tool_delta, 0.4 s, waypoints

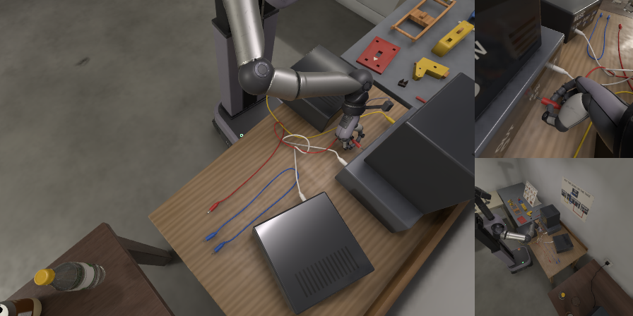R 361 751 372, 58 78 -23, -72 37 -59, 2, tips 15 28 91, 15 47 92, 6 38 53, -9 36 47. Base. Camera 1560, -1 92 40, 100 2 0

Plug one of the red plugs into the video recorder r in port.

R503500503499501502498t501506497i501494497m500500501r500500500 B500500500
